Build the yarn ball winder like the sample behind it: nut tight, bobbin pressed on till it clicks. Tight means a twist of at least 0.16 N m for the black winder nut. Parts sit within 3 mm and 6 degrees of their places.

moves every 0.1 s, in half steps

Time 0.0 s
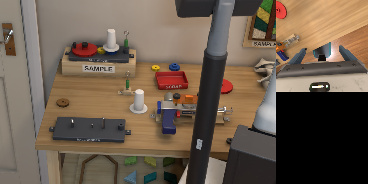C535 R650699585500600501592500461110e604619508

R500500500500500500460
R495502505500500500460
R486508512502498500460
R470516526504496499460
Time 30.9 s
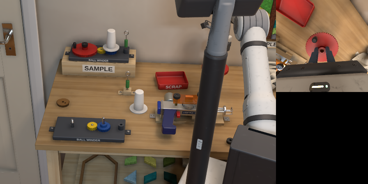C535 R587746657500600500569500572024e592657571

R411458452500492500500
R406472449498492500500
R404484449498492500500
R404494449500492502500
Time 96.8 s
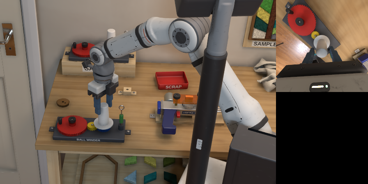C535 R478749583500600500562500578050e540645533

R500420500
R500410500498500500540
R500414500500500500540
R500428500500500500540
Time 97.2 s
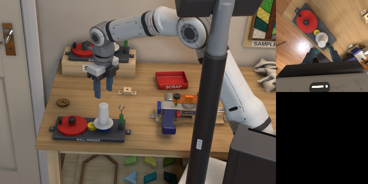C535 R478731583500600500562500578050e545639529

R500450500500500500540
R500468502500500500540
R500486500500500500540
R500496500500500500534
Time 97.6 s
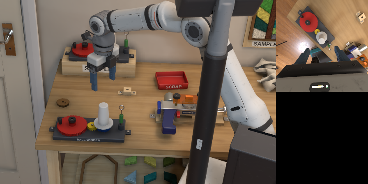C535 R478723583500600500562500578086e547638528

hold
hold
hold
hold
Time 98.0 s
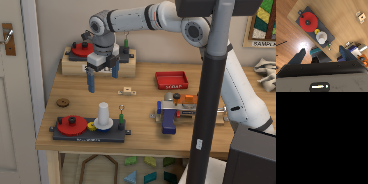C535 R478723583500600500562500578110e547638528

hold
hold
hold
hold
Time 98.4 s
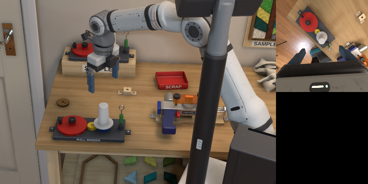C535 R478724583500600500562500578110e547638528

hold
hold
hold
hold
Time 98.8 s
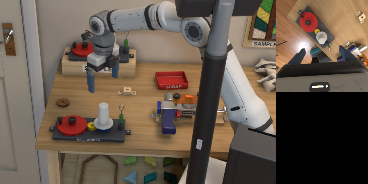C535 R478724583500600500562500578110e547638528

done
